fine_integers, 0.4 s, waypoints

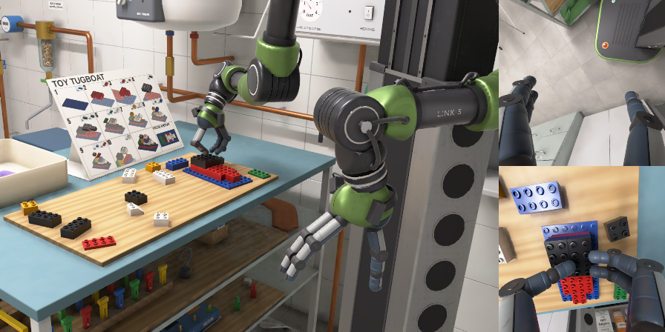R 156 -596 62, 0 0 -100, -86 -52 0, 17, tips 0 -17 127, 12 17 129, -12 17 130. L 148 221 140, 28 0 -96, -96 0 -28, 126, tips 0 75 145, 12 -74 147, -12 -74 147. Base. Camera 469 819 529, -28 -90 -32, -96 28 5
15630,-59643,6226,27341,-15413,-30,1701,0,-1703,12700,1152,1706,12938,-1151,1709,12968,14812,22131,14030,-20684,20701,-2932,12610,0,7517,14544,1151,-7406,14654,-1152,-7406,14654,0,0,0

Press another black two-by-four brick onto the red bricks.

27196,-52117,7208,28459,-13186,-85,2034,0,-1903,12900,1152,1790,13036,-1151,1794,13066,14837,22147,13992,-20685,20702,-2938,12610,0,7519,14542,1152,-7410,14652,-1152,-7410,14652,-1,-3,0
